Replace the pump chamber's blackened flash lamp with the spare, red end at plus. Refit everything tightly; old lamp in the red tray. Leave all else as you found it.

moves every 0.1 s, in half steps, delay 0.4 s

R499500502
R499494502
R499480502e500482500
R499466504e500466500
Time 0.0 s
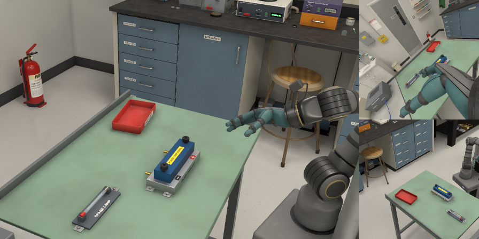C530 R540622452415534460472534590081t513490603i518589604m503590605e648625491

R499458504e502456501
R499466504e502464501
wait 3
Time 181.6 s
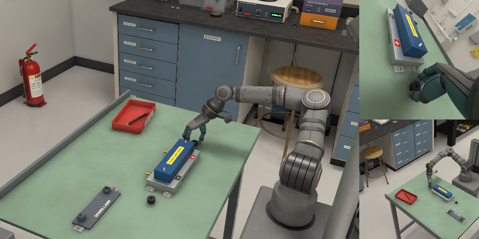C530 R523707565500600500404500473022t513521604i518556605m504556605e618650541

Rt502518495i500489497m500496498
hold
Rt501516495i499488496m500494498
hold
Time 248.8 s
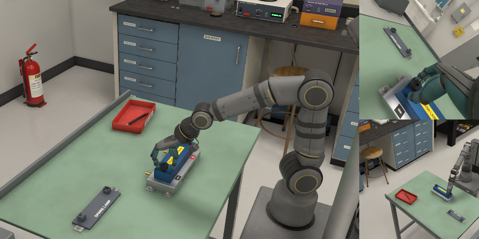C530 R498691505501600500401501516031t513517604i518561605m504561605e593611487

R496498499499348502500
R496498499499340502500
R501500498497338501500
R503500499496340499500t500503500i499498500m500498500
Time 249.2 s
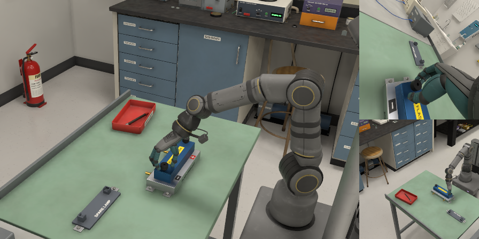C530 R498691506501600500407501464031t513517604i518561605m504561605e585612488

R502500501496360499500t500505500i499496500m500495500
R502500501498388499500t500505500i500496500
R502500501498428499500t500505500i500495500m500495500e458534501
Rt500504500i500495500m500495500
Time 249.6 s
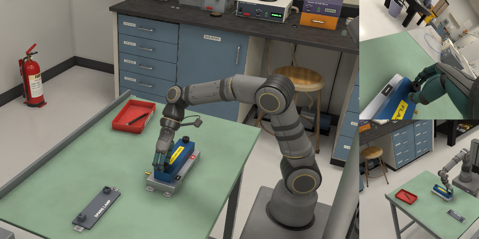C530 R497690505500600502465501406031t513517604i518561605m504561605e566618491

Rt499499500i500495500m500495500
R500500500500496500500t500505498i500498499m500499499
Rt500511497i500494498m500498499
Rt501518495i500491497m500497498
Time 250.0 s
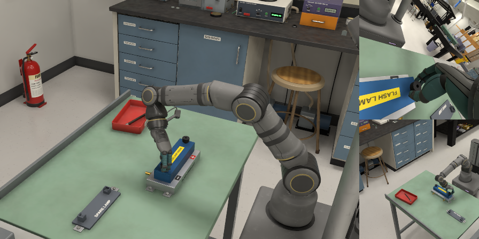C530 R497690505500600500532500405022t513522605i518557605m504556605e554627494

R499498502500518500500t501516495m500496498
R499498502500554500500t501516495i499490497m500495498
R499498502500596500500
R499498502500630500500
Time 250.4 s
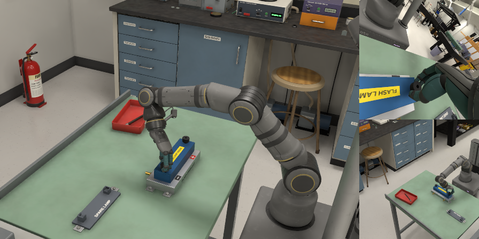C530 R497690505500600500538500407020t513523604i518555605m504555605e552628494

R499498502500650500500
R499498502500658500500
R501498503500662500500
R501500504500662500500
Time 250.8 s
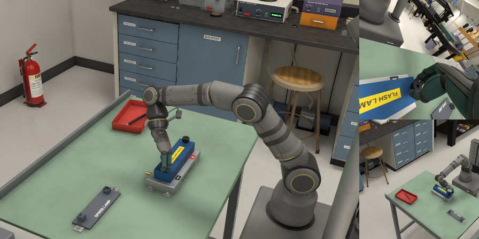C530 R497690505500600500516500401018t513524604i518555605m503554605e556625493

R501500504499652502500
R501500504499628502500
R501498504501606503500
R500498506501590503500
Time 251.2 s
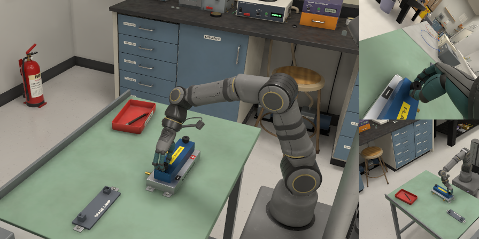C530 R497690505501600501438501422018t513524604i518555605m503554605e573615490

R501498504501584503500
R499500504501582503500t501513496i499488496m500494498
R499500504502582501500
R500500506502582501500
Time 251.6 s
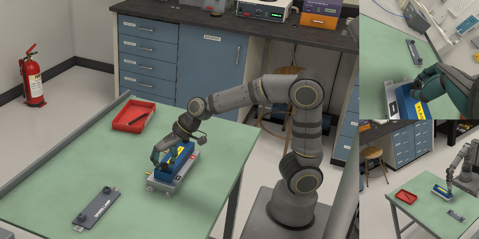C530 R497691505501600500401501486017t513525604i518556605m503555605e590611488

R500498506503596499500
R500498506503618499500
R499498508503640499500
R501498509504656501500
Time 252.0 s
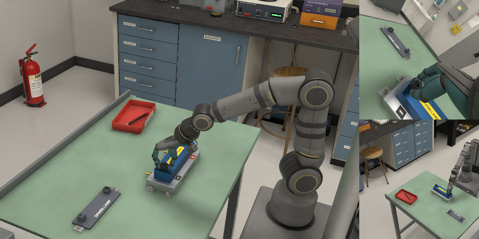C530 R497691505500600499405501532017t513525604i518556605m503555605e593611487

R502498507504662499500
R503498505504664499500e374542480
R503498505503664499500
R503498503503664497500t500516495i499490497m501497499
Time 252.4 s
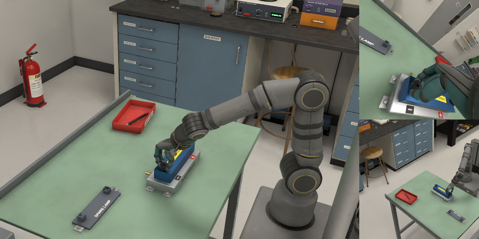C530 R497691505501600498438502579017t514525604i518556605m503554605e587611485

R503498503501646496500
R504498501501618496500
R504498501501578498500t500508498i500495499m500498499
R504498501501542498500t501500500i500501500m499500500
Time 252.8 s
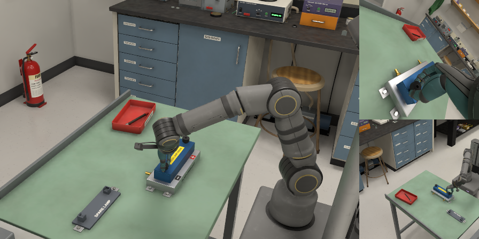C530 R497691505499600499522501598017t514523604i518554605m503553604e568617483

R503498503499514497500t501499500m500501500
R503500503499496497500t501499500i500502500m500502500
R503500503498476499500t500499500i500502500m500503500
R501500503500452500500t500498500i500503500m500503500
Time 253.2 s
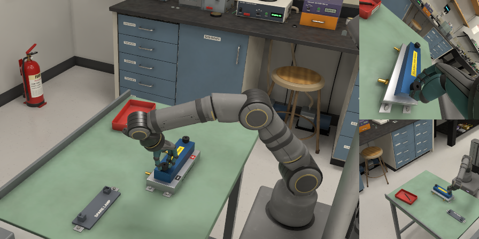C530 R497691505499600500580500560018t513523604i518554605m504553605e554626483

R501498503500418500500t500497500m500503500
R501498503500384500500i500502500
R501498503500358500500
R499498502500344500500i500501500m500503500
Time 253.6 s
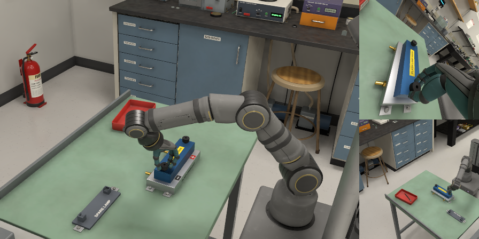C530 R497691505500600500582500558023t513520605i518556605m503555605e554626483

R499500502500340500500i500502500
R500500500500338500500
R500500500500346500500
R501500498502358501500
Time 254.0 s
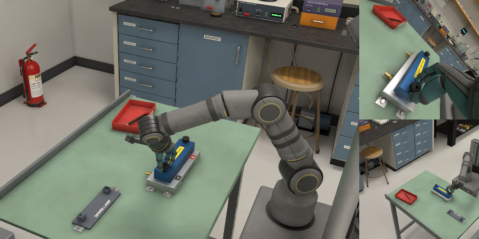C530 R497690506500600500540500592028t513517605i518559605m503558605e564619482

R500500500499370502500
R499498502499386502500
R497496503499400502500m500501500
R497496503501410503500
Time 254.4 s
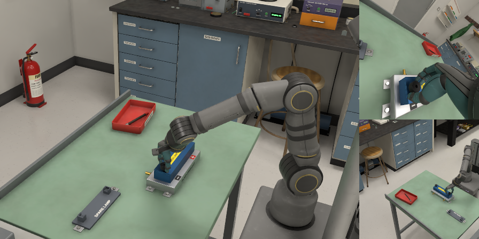C530 R497691506501600499455501589031t513517605i518560605m503560605e583612485

R497498503501414503500
R497498503501412503500t500501500
R497498503499410502500
R496496501499406504500
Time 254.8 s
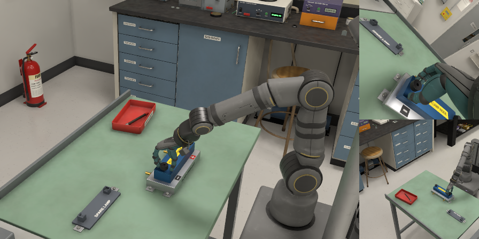C530 R498691505501600499410502543031t513517605i518561605m503561605e592611486

R496496499499392504500
R496496499499372504500
R496498499499354502500
R496498501499342502500
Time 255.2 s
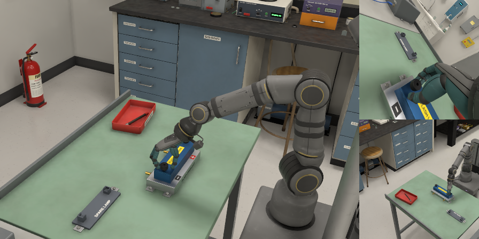C530 R498691506502600500400502497031t513518605i518561605m503561605e591611488

R498500499497338501500
R502500501497338501500e379568524
R504500501496352499500t500505500i500496500m500496500
R503500499498374499500
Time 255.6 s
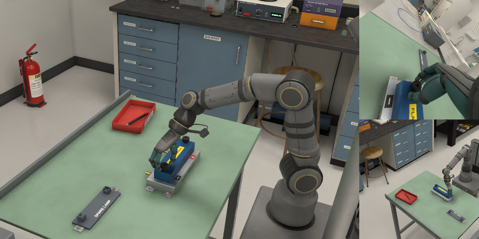C530 R497690505501600501422501437031t513518605i518561605m503561605e578613489

R503500499498410499500t500505500i500496500m500496500
R502500501498448499500t500505500i500496500m500496500
Rt500499500i500496500m500496500
Ri500501500m500496500
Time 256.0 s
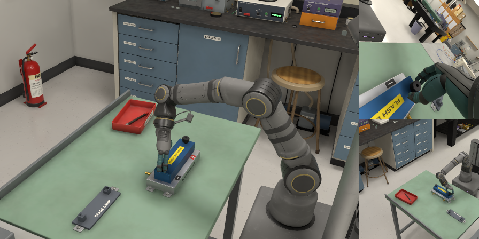C530 R497690505499600501499501400029t513519605i518560605m503561605e559623492

Rm500498500
Rt500508498i499496499
R499498502500508500500t500512497i499493498m500498499
R499498502500540500500t500509498i500495499m500499499
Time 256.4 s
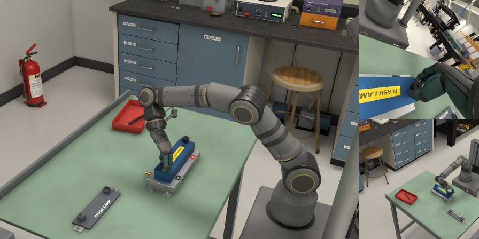C530 R497691505500600500537500407021t513522605i518556605m503555605e552628494

R499498502500580500500t501510498i500494499m500498499
R499498502502620501500t501511498i500493499m500497499
R499498502500644500500t502511497i499492498
R499498502500656500500m501496499
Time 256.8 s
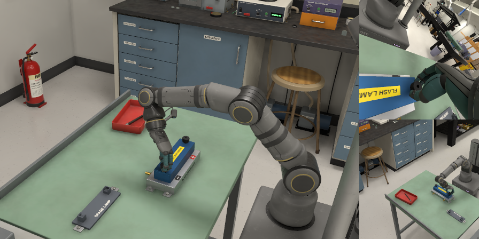C530 R497691505500600500536500407019t513523604i518556605m503555605e552628494

R501500503498660499500t502512497
R501500503500662500500t501514496i499491497
R503500505500658500500t501515495i499490497m500496498
R503500505499638502500t501516495
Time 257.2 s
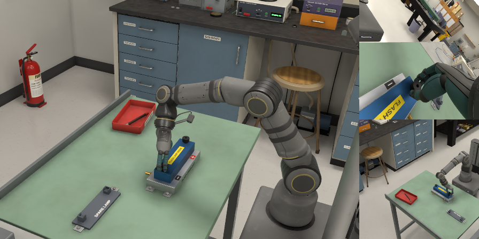C530 R497691505500600501475501403018t513524604i518556605m503554605e561621492

R501500504499614502500t502515495i500489497m500495498
R501500504501594503500t502514496
R499500504501586503500
R499498504502582501500
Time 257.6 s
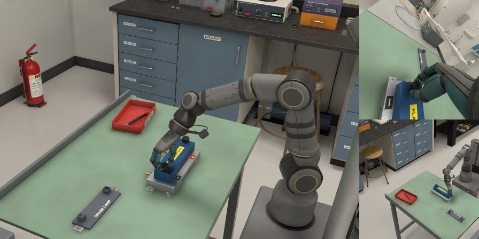C530 R497691505502600500409502458018t513525604i518556605m504555605e581613488

R499498502502582501500
R499500504502582501500
R499500504502590501500i498487496
R498500506502610501500
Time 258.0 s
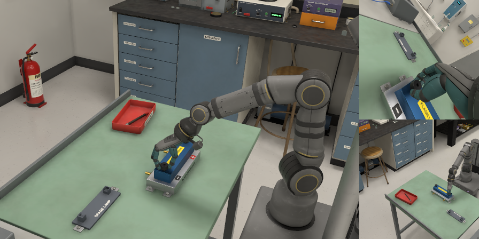C530 R497691505501600500401501511017t513526604i519556605m503555605e592611488

R498498506502632501500
R500498506504650499500
R500498506504658499500
R501498504504662499500e376538479
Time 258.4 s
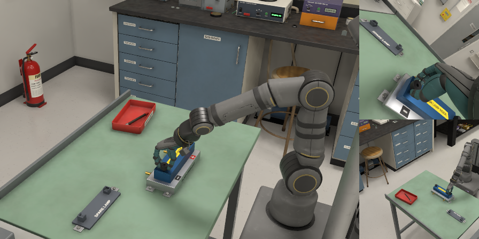C530 R497691505501600499416501554017t513526604i519556605m503555605e592611486

R501498504502664501500
R503500503503664499500t502517495i499490497m500498500
R503500503501656498500
R503500503501628498500
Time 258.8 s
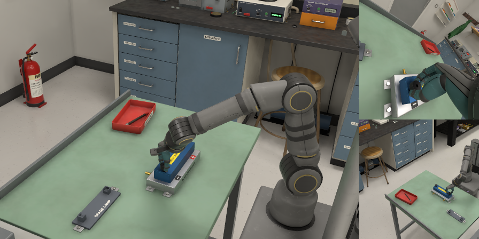C530 R497691505500600499480501598017t513524605i518555605m503553604e580613484

R503500503501596498500t502512497i499493498m500499499
R503500503501556498500t501504499i500498499
R503498503501526498500t500499500i500501500m500501500
R501498504498502499500t500499500i500502500m500502500
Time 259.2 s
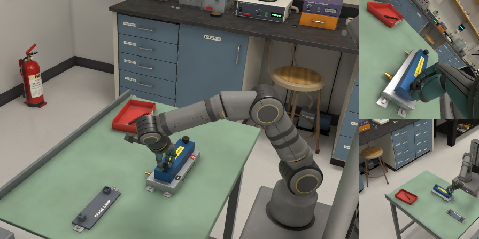C530 R497691505499600500562501578018t513523605i518554605m503552605e561621482

R501500504498484499500t500499500i500502500m500503500
R501500504500460500500t500499499i500503500m500503500
R501500503500432500500t500496499i500505500m500506500
R501500503500398500500
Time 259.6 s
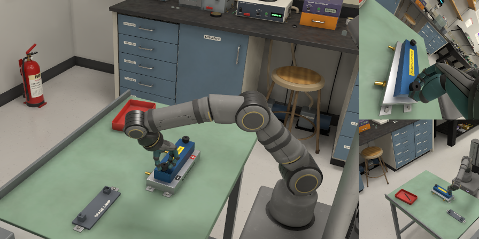C530 R497691505500600501584500554021t513521605i518555605m503553604e553627483

R499498502500368500500t500498500m500504501
R499498502500350500500t501500500m500502501
R500498500500340500500t500501500
R500498500500338500500
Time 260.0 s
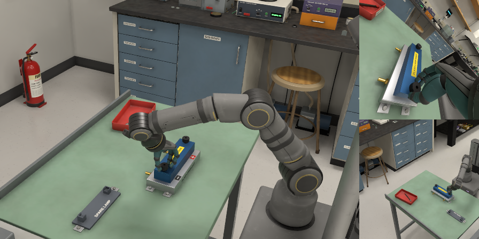C530 R497691505500600500569500572028t513518604i518559605m503558604e556625482

R500500500500340500500
R500500500500352500500
R500500500500366500500
R500498500499380502500
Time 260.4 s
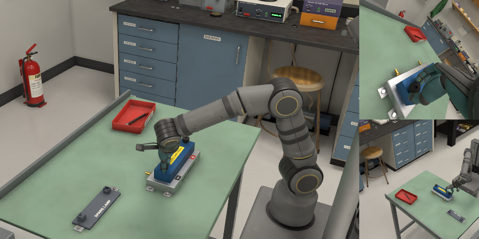C530 R497691506500600500495500600031t513517604i518561605m503561605e571616483

R499498502499394502500
R499496504501406503500
R496498505501414503500
R496498505501414503500
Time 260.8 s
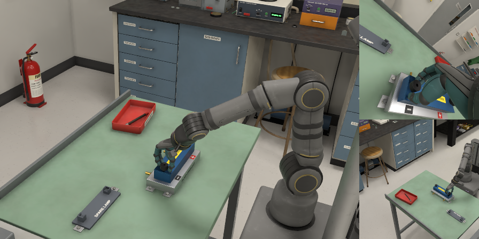C530 R497691505502600500425501566031t513517604i518561605m503561605e588611485

R497498503499412502500
R496498501499406502500
R496496499499400504500
R494496498499380504500
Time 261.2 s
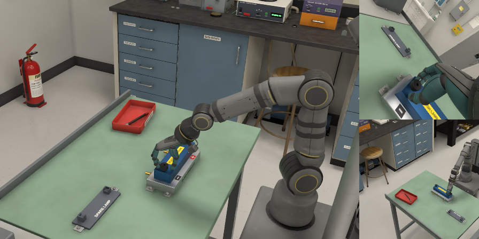C530 R498691505501600500402501519031t513517604i518561605m503561605e593611487

R496496499499362504500
R496498499499346502500
R498500499497340501500
R500500500498338499500
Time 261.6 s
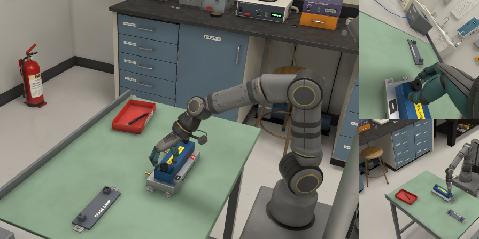C530 R498691506501600500405502469031t513517604i518561605m503561605e587611488

R502500501496342499500t500503500i500498500m500496500e388570523
R502500501496364499500t500505500i500496500m500495500
R502500501498394499500m500495500
R502500501498434499500t500504500i500496500m500495500
